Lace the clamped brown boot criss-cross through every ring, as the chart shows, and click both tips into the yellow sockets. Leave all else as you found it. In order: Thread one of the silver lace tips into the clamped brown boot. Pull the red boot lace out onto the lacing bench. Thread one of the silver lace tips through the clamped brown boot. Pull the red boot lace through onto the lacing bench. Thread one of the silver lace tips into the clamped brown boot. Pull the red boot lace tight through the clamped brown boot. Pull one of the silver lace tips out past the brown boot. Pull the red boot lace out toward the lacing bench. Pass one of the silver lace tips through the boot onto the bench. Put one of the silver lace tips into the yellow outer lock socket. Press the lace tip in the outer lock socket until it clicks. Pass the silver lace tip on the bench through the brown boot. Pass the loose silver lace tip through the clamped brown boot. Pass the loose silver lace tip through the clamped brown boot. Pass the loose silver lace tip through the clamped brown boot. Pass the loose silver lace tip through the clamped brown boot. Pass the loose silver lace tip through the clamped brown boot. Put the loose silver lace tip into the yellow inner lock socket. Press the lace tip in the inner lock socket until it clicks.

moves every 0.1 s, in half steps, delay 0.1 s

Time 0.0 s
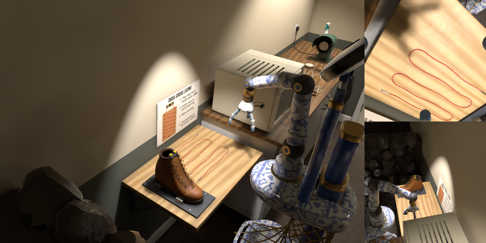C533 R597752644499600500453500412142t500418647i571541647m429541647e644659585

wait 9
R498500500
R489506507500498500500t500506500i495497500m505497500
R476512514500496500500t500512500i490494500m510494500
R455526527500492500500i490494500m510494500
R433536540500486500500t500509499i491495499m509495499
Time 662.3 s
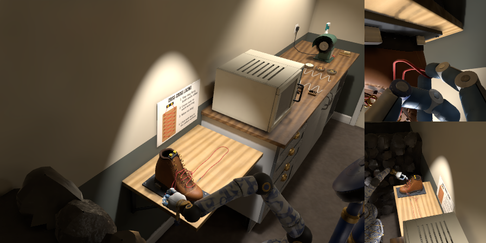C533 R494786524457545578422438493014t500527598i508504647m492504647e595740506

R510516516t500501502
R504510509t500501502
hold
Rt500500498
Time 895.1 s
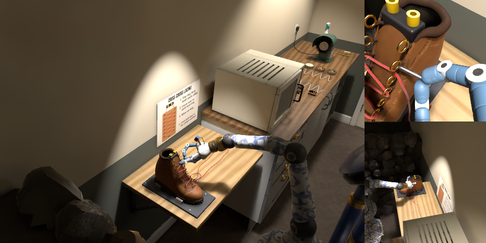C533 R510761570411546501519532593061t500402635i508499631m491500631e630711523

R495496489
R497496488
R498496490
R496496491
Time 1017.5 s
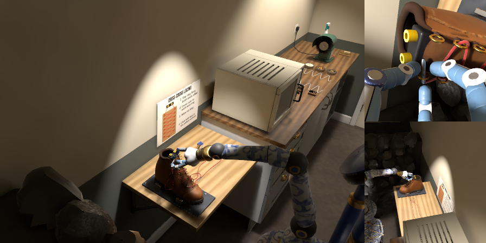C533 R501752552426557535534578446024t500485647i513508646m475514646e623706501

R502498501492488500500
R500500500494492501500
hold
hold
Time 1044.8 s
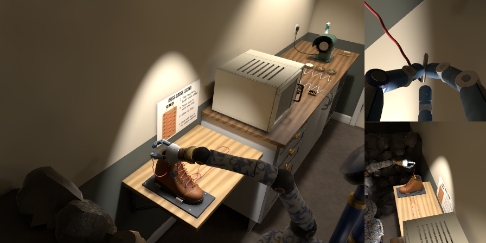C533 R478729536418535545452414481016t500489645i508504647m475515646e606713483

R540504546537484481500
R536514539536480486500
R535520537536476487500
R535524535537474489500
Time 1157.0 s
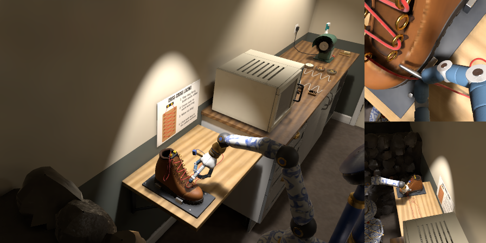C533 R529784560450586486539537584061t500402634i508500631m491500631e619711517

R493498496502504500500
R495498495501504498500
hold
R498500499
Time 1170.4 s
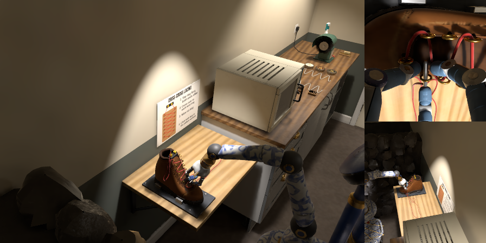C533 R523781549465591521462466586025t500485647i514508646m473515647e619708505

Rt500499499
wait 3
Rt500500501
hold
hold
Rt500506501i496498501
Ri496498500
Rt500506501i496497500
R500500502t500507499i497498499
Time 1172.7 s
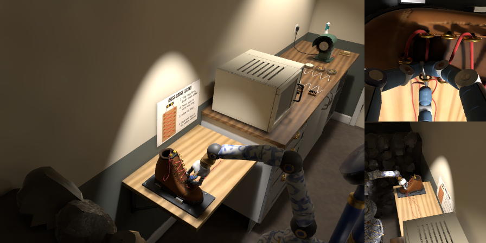C533 R523780549465591521462466586021t500487646i510502647m473516647e619708505

Rt500506500i496506499m494504500
Rt500506499i496502498
Rt500504498i496497497
Rt500501497i497491497
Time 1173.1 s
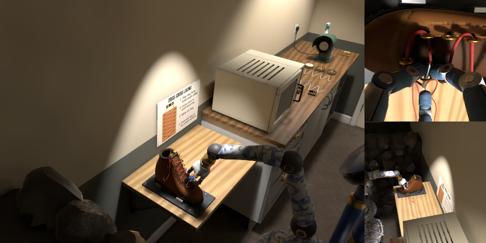C533 R523780549465591521462466586024t500493648i508510647m465520647e619708505

Rt500497498i497489497
Rt500497498i498490499
Rt500496498i499491499
Rt500498499i499492499
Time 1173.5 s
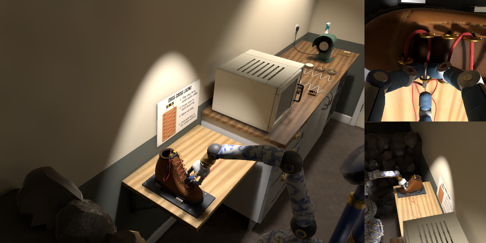C533 R523780549465591521462466586026t500489646i509505646m464521647e619708505

hold
hold
hold
R497500497
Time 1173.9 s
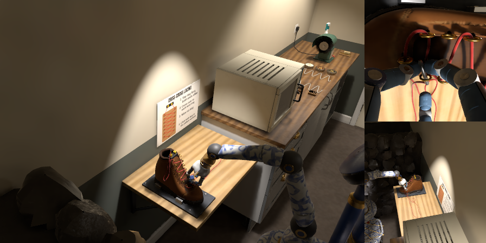C533 R523780549465591521462466586029t500485646i511500647m464521647e619708505

R496500493
R496498491
R493498489i497507499
R491496486i498508499
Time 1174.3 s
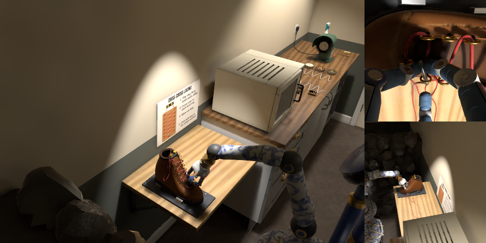C533 R523780548465591521462466586028t500486646i511500647m464521647e619708505

R490496484i499509500
R491498488500502500500i498507499
Ri498502499
Ri498497499
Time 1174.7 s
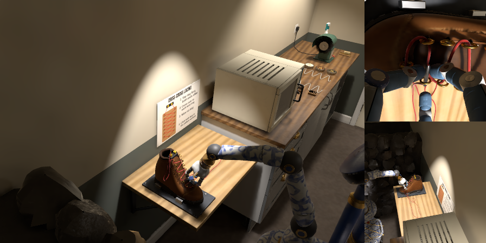C533 R522780547465591521462465586026t500492643i509510647m464521647e618708504

Ri500494500
R500500500500500500500i501494500
Ri501491500
Ri499491499
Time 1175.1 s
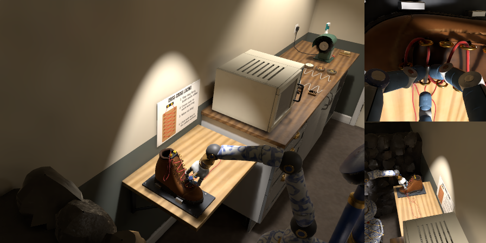C533 R522779547465591521462465586025t500491643i509508647m464521647e618708504

R499502496i499491499
Ri498492498
Ri496493497
Ri496495496
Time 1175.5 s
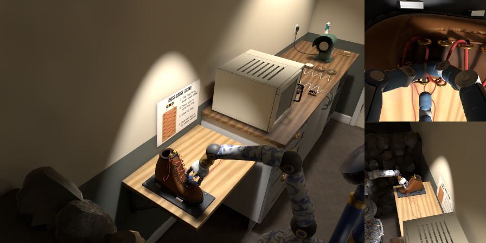C533 R522779547465591522463465586026t500490644i510504648m464521647e618708504

R498506490i497497497
R496508484i497499498
R494504481498498500500i497500498
R493500479i496498497
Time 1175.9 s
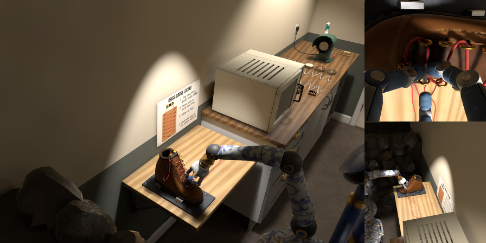C533 R522779547465591522463465586025t500492643i510506647m464521647e618708504

R496496482i496496497
R500496490i496493497
Ri497492497
Ri497492498
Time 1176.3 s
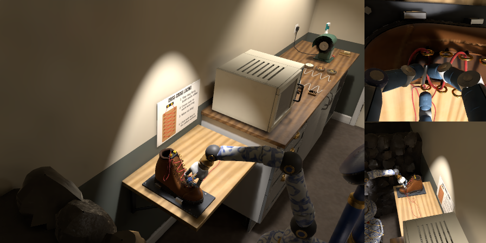C533 R521779543465591520462466586026t500488645i508505646m464521647e618708504

Ri498494499
Ri499497500
R501492498i500500501
R505480495i500503500
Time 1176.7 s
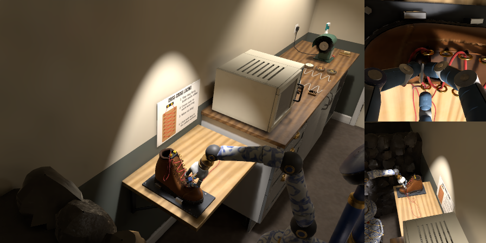C533 R521778544465591521462466586027t500485646i508502646m464521647e618708504

R505480497
Ri500503499
R500498500t500503500i501503499
Ri501502500
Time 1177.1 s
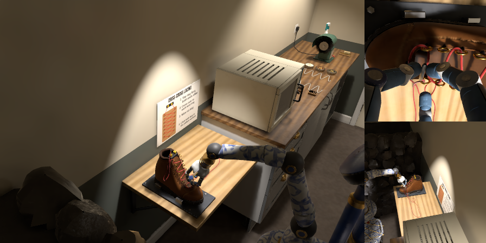C533 R522776543464591521462466586027t500486646i508505647m464521647e619707503

Ri501500500
Ri500498500
Ri500498500
Rt500501500i499498500
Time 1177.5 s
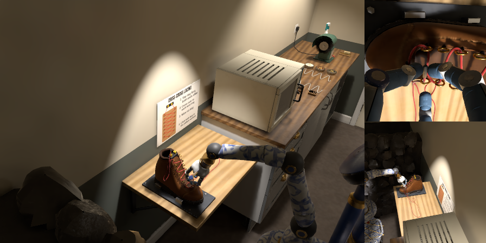C533 R522775543465591521462466586027t500488646i509507646m464521647e619707503

Rt500502500i499497500
Rt500503500i498496500
Rt500503500i497496500
Rt500504500i497496499
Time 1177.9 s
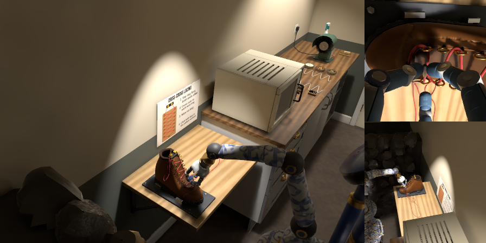C533 R522775543465591521462466586026t500489646i509505647m464521647e619707503

R500500498i496496498
Ri497496497
Ri499498498
hold
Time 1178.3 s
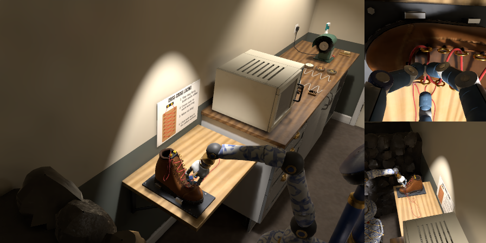C533 R522775543465591521462466586025t500490648i508505648m464521647e619707503

R500494500496498501500
R502488500489492505500
R506480499479482507500
R507472496475470508500
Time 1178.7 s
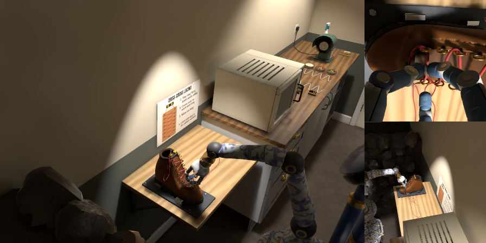C533 R522774542463591517461468586025t500490647i509506647m464521647e620707504

R509476496487456499500
R514484499507440486500
R516492500517428477500
R519492502521420475500
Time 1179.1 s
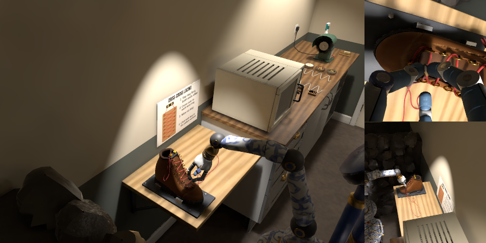C533 R524770541463593499436475573025t500490647i509506647m464521647e620708508

R519494502519416475500
R519494502517412476500
R518496506518412479500
R519500510521412485500
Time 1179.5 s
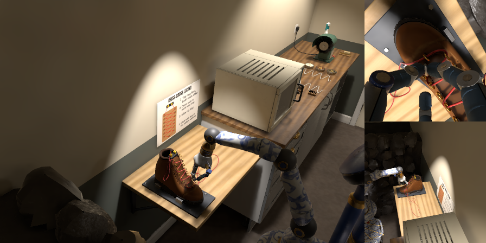C533 R528769542481598495404482520025t500490647i509506647m464521647e614712512

R519502512524412488500
R519502512524412488500
R517502512524412486500
R518502514521412483500
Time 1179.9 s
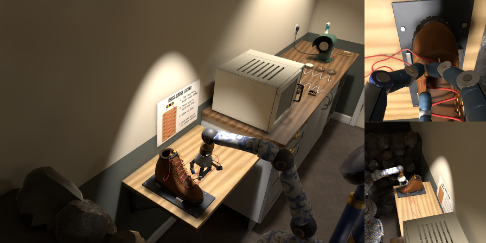C533 R532769544491600503410493456025t500490647i509506647m464521647e614712513

R521504520517420484500
R524506525513428487500
R531510536512436489500
R535512543510440491500
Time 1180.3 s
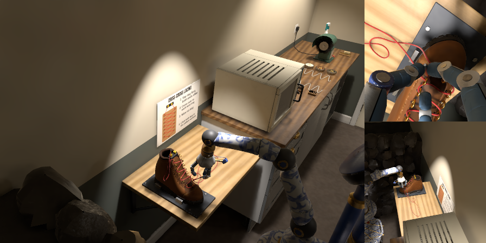C533 R537770548496599513449509414025t500490647i509506647m464521647e615711513

R536514547506446492500
R536514547506450492500
R534518550505462495500
R537520553501476496500
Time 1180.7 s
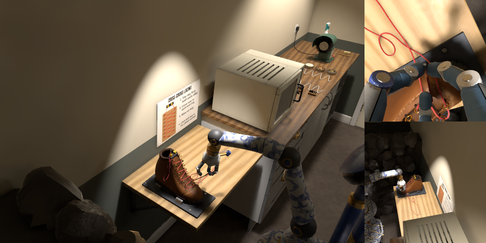C533 R544773558496598517487517402025t500490647i509506647m464521647e620710514

R535524555497488497500
R535526555497494497500
R535526555498498499500
R536526557498500499500
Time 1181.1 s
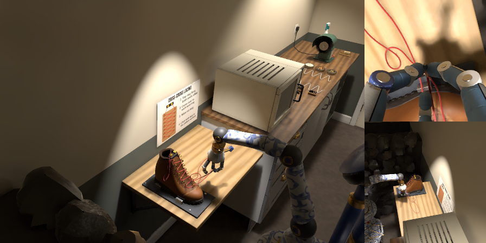C533 R551778569496599516500516401025t500490647i509506647m464521647e623710518

R536526559496500499500
R536526557496498499500
R535526551498498499500
R536528547498500499500
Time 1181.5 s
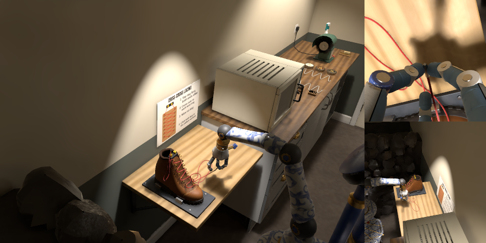C533 R558783581497599513501513401025t500490647i509506647m464521647e624712524

R535528543496500499500
R537530543496500499500
R536532541496500499500
R536530541496500499500
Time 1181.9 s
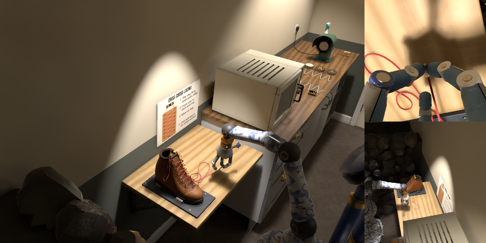C533 R565789591498599510501511401025t500490647i509506647m464521647e625714529

R534530541
R534530539498498499500
R531526534498500499500
R522518526498500499500
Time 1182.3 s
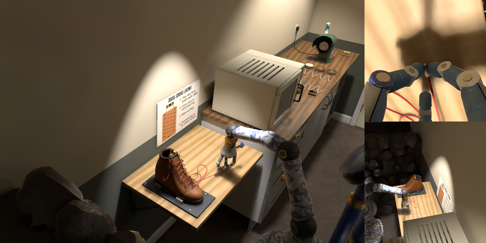C533 R573796599498600508502508400025t500490647i509506647m464521647e627717535

R511510514
R505504505
R500500500500500500500
R500498500
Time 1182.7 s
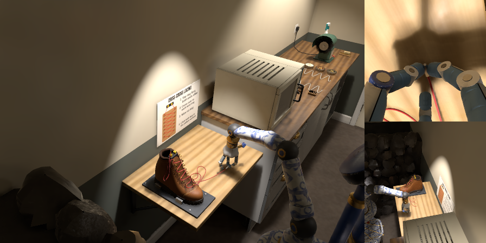C533 R576799603499600507502507400025t500490647i509506647m464521647e627719538

hold
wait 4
R503506503497498503500
R508512506493494506500
R511516510491492506500
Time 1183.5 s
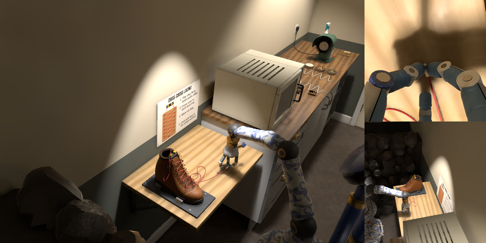C533 R576799603498600506502506400025t500490647i509506647m464521647e627719538

R513514511491492506500
R513514511491494504500
R515512511492498502500
R514510509
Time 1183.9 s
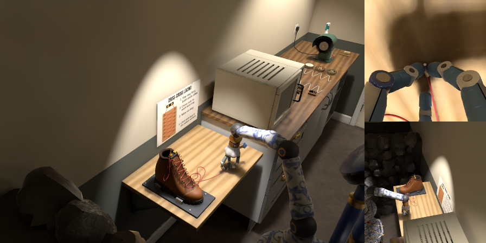C533 R578802605494600499508499400025t500490647i509506647m464521647e629722542

R512508507496500501500
R507504504
hold
hold
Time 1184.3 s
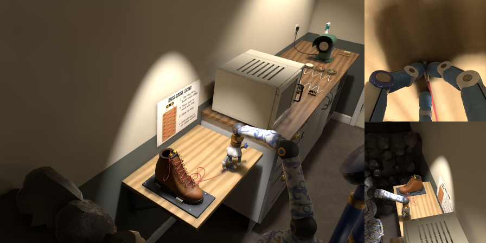C533 R581804607494600496508496400025t500491647i509506647m464521647e630723544

hold
hold
R500500500
R502502501
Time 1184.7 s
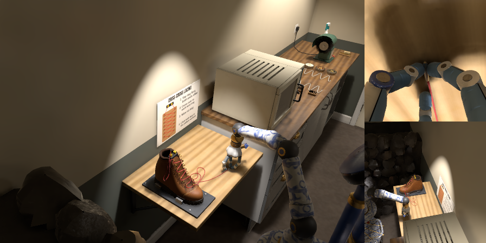C533 R581804607494600496508497400025t500491647i509506647m464521647e630723544

hold
R503502503
R503504503
R505504503
